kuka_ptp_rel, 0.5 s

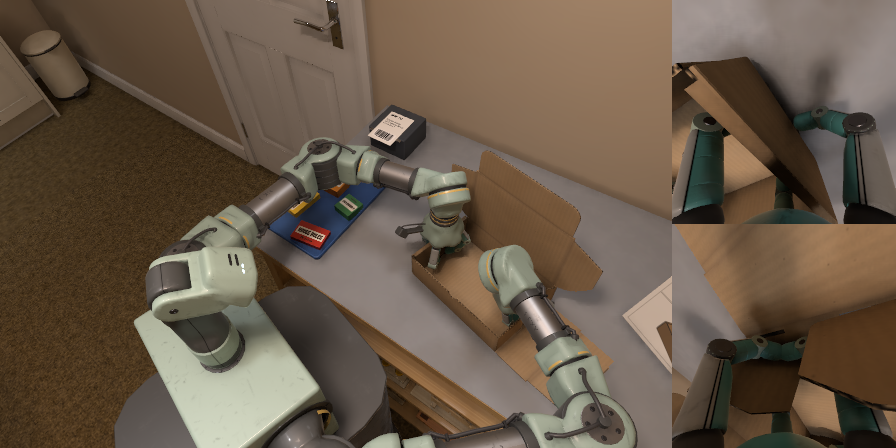R joints 84 32 -89 103 -150 106 94, 566 -153 5, 34 -9 -94, -52 81 -27, 1, tips 0 -9 131, 4 0 131, -12 1 133. L joints 84 18 -84 87 -137 119 118, 524 65 14, 0 5 -100, 0 100 5, 25, tips 0 20 133, 18 -10 133, -18 -11 133. Torso joints 243. Base. Camera 62 -367 978, 27 55 -79, 79 -59 -14

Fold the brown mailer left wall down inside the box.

R: GRIP(0.7)
L: PTP_REL {A1 5.27, A2 2.56, A3 2.32, A4 0.66, A5 4.22, A6 3.02, A7 -3.00}
L: GRIP(35.4)
L: SET_index({index_x -0.4, index_y 0.1, index_z 0.0})
L: SET_middle({middle_x 1.0, middle_y 0.5, middle_z 0.0})
